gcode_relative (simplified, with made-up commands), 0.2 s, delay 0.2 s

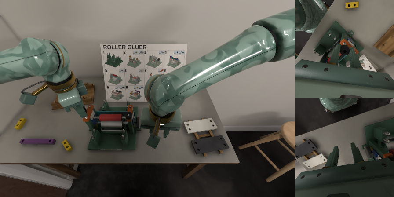R 359 -38 131, 1 0 -100, 7 100 0, 35. L 425 234 177, 1 0 -100, 86 51 1, 25. Base. Head 0 49. Camera 166 0 535, 66 0 -75, 0 -100 0

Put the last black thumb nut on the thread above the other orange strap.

T2 G91 G1 X0.5 Y0.3 Z-1.6 A0.0 B0.0 C0.0 S0.9
